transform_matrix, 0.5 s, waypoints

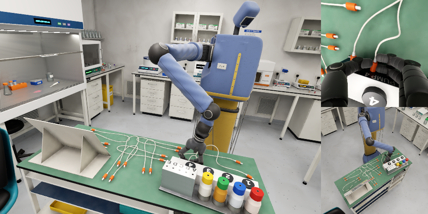R 723 -108 38, -1 -20 -98, -16 97 -20, 6, tips 0 -15 159, 15 12 161, -15 14 161. Base. Camera 1546 7 718, -86 -33 -38, -38 92 6
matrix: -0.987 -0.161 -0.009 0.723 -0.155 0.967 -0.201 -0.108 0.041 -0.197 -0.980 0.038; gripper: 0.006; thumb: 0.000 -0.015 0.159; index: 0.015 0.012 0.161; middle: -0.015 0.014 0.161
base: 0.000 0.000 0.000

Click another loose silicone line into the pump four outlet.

matrix: -0.987 -0.160 -0.013 0.722 -0.154 0.967 -0.200 -0.108 0.044 -0.196 -0.980 0.038; gripper: 0.000; thumb: 0.000 -0.006 0.153; index: 0.015 0.006 0.156; middle: -0.015 0.007 0.156
